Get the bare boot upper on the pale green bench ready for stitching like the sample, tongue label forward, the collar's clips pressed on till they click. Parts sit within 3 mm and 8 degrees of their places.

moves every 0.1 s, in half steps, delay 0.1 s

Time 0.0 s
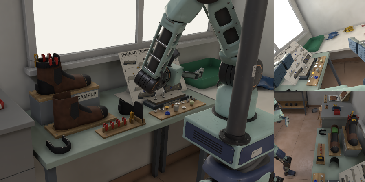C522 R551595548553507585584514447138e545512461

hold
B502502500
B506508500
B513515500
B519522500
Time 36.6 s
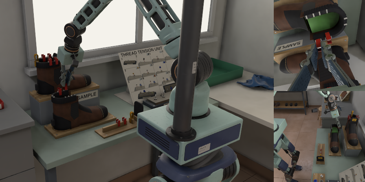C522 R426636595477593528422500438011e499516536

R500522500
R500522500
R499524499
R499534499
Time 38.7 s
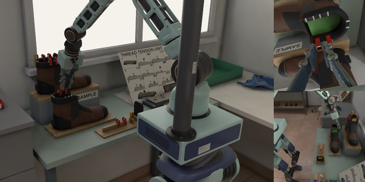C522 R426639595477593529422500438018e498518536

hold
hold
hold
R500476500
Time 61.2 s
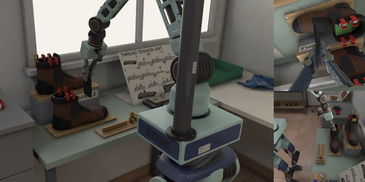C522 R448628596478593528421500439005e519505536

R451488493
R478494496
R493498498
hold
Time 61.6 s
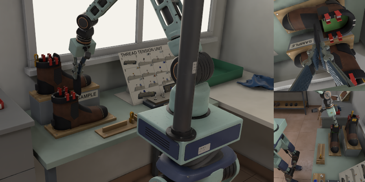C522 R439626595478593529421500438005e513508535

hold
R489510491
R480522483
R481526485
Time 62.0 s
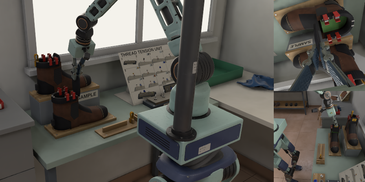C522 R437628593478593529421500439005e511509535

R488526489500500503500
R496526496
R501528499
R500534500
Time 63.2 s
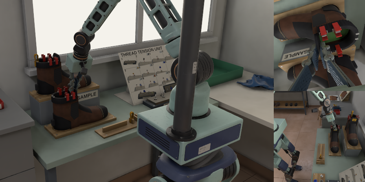C522 R436642592477593528421499438011e503514537

R501498501
hold
hold
hold
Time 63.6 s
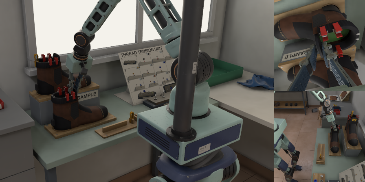C522 R436642592477593528421499439016e503514537

hold
R500478500
R503454500500500500513
R520438501
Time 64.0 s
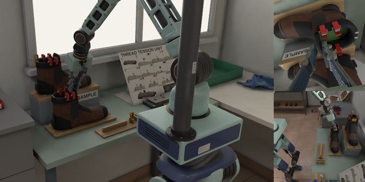C522 R436637592477593529421499439018e506512536

R541442504
R565478509
R582518510
R587540511501500499500
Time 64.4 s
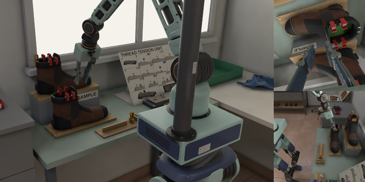C522 R447631593477593528421499439029e514507534

R589546512
R587550511499500499500
R587550511
R587550511
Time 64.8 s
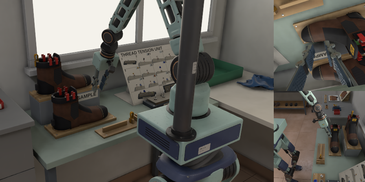C522 R466641596477593529421499439029e520506538

R587548511
R587548511
R587548511499500499500
R586548509
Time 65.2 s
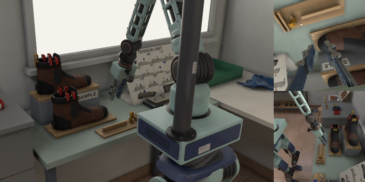C522 R485652598477593528421499438029e525508545

R582544510
R563534508
R542522505
R521512503
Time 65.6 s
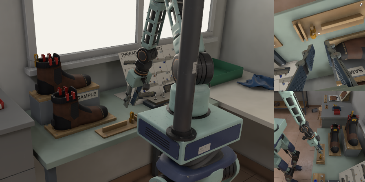C522 R501661600477593528421499438029e533512555

hold
hold
hold
hold
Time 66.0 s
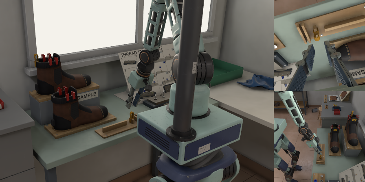C522 R502661600477593528421499438029e533513555

hold
R503522503
R504546504e462532526
R501556504e453542531
R499554499e458544532
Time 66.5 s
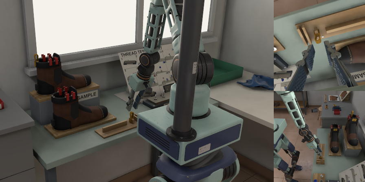C522 R503666600478593528421499438029e529516558

R501546499e469538525
R500534500e478530517
R500518500e487516509
Re496504504
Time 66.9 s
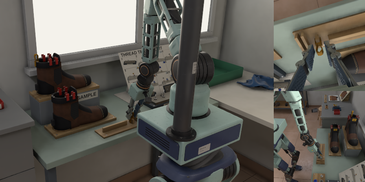C522 R503677601478593528421500438029e522525564

R500500500
R500500500500500500485
hold
hold
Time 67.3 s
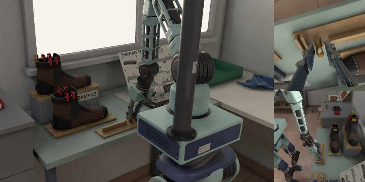C522 R503677601478593528421500438029e522525565

hold
hold
R500500500500500500496
hold
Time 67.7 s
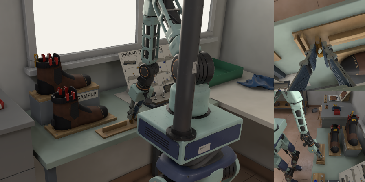C522 R503677600478593528421500438016e522525565

hold
R500474500
R497446500
R481426493
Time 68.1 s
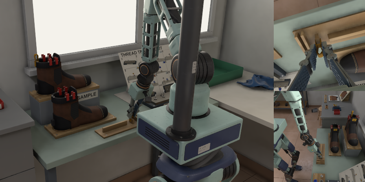C522 R503673601478593528421500439016e523523563

R458418489500500500500
R440420484
R428426479
R420430480
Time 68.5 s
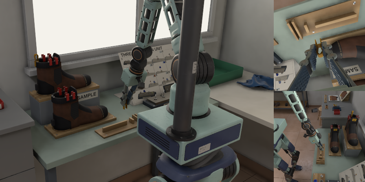C522 R490654597478593528421500439016e527508547

R420430480
R420430480
R422432478
R422432478
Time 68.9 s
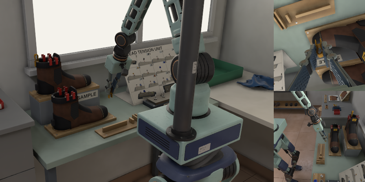C522 R475640593478593528421500439016e526504538

R419432478501500501500
R416440478
R411448478
R404462476
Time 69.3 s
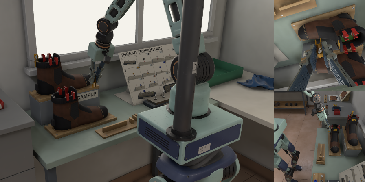C522 R454625587478593529421500439016e523501529

R402480474
R398498473
R401512473
R402526474
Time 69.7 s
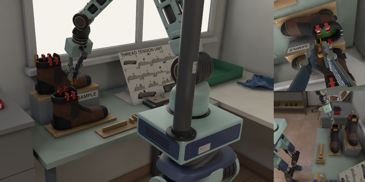C522 R433624582478593529421501438016e511506529

R408536475
R429534480
R453524489500500503500
R479512495
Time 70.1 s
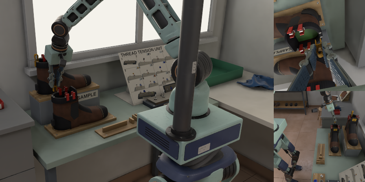C522 R417630577478593529421501439016e498514530

hold
hold
hold
R503516500500500497500
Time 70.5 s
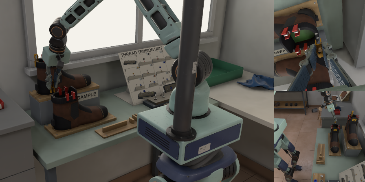C522 R416631577477593529421500439016e498514530

R503532500499500496500
R503536500
R501532499
R501528499
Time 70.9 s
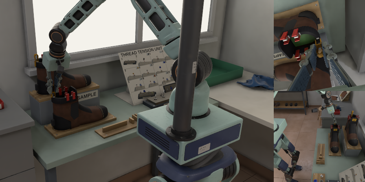C522 R416638577479594528421501439016e495517531

R503530500
R500520503
R500504500
hold
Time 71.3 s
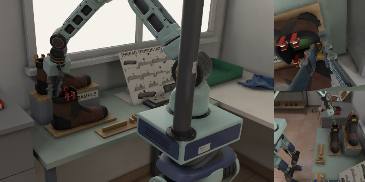C522 R417641577479594528421501439017e493519531

hold
R500502500500500500511
hold
hold
hold
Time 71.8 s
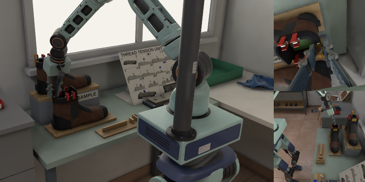C522 R417642577479594528421501439028e493519531

hold
hold
hold
hold
R500480500
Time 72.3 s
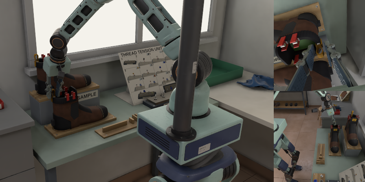C522 R417642577479594528421501439028e493519531

R500458500
R504434499
R510424496500500500540
R528426486500500500540
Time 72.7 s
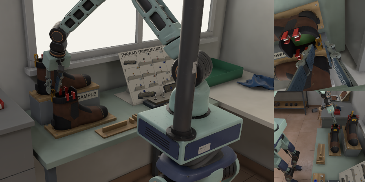C522 R417631577479594528421501439028e499513529

R548438473501500499540
R559448467501500499540
R559456467499500499533
R547468474
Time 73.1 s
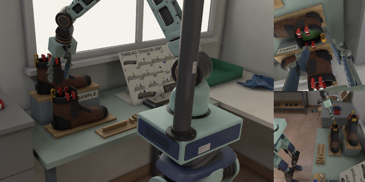C522 R426619572479593529421501438066e509505524

R531480483
R515492492
hold
hold
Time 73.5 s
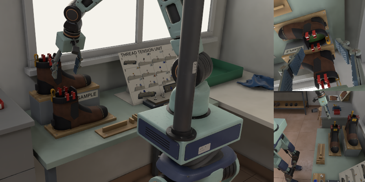C522 R433614568479594528421501438085e517501520

hold
hold
hold
hold
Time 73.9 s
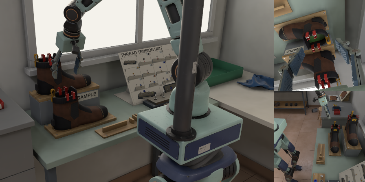C522 R433614568479594528421501438085e517501520

hold
hold
hold
hold
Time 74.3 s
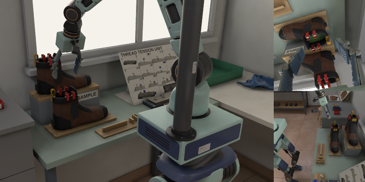C522 R433614568479594528421501438085e516501520

hold
hold
hold
hold
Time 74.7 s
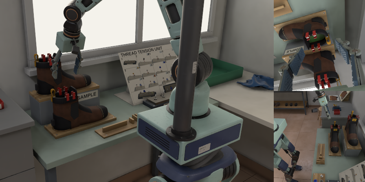C522 R433614568479594528421501438085e516501520

done
